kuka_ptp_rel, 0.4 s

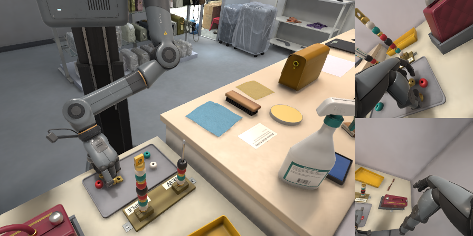R joints 77 64 -36 101 -109 98 -134, 550 -131 550, 0 0 -100, 100 0 0, 96, tips 17 -13 122, 29 106 123, 6 107 125, -18 107 121. L joints 31 14 -72 79 -3 -88 111, 511 6 31, 2 0 -100, -81 -59 -2, 22, tips 17 -20 108, 26 -73 109, 6 -44 75, -13 -40 67. Torso joints 793. Base. Camera 977 97 606, -76 22 -61, 24 97 4

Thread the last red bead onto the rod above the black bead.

R: PTP_REL {A1 -0.13, A2 0.12, A3 0.06, A4 -0.03, A5 0.05, A6 -0.11, A7 -0.12}
L: PTP_REL {A1 0.74, A2 -1.54, A3 -0.45, A4 -2.25, A5 0.09, A6 0.44, A7 -0.20}
L: GRIP(21.3)
